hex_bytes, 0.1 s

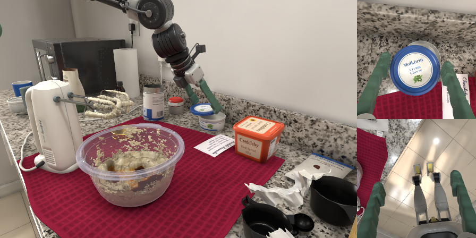R -107 -5 46, 0 100 0, -7 0 -100, 124. L 89 241 740, 46 83 33, 59 -1 -81, 97. Camera 327, 0 37 93, 100 1 0

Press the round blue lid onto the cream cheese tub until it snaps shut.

80180180080080080100082B82E84B8038158064B0
